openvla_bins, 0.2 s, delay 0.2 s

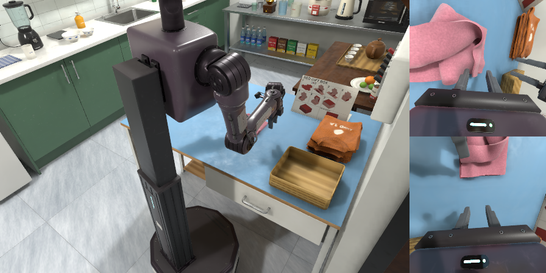R 341 -65 1378, 14 69 71, 58 -64 51, 36. L 226 -70 1464, 71 68 20, 52 -31 -80, 39. Base. Camera 1739, -6 -77 -63

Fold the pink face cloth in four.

128 128 128 128 128 128 83 133 130 125 128 128 128 64 128 128 128
